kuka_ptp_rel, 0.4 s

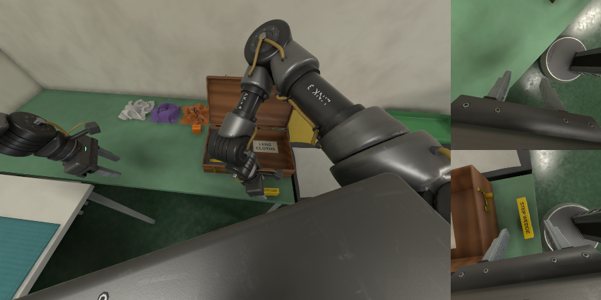R joints 98 0 -128 138 -71 3 150, 273 -214 63, -15 -43 -89, -95 32 0, 68. L joints 117 51 -124 124 -51 11 -101, 451 257 174, 4 -34 -94, -99 -13 0, 56. Torso joints 729. Base. Camera 118 -22 613, 54 -17 -83, -29 -96 0

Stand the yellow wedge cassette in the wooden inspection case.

R: PTP_REL {A1 -0.13, A2 0.29, A3 -0.24, A4 0.12, A5 -0.03, A6 -0.37, A7 -0.15}
L: PTP_REL {A1 -0.04, A2 -0.14, A3 0.03, A4 -0.12, A5 0.00, A6 0.02, A7 0.02}
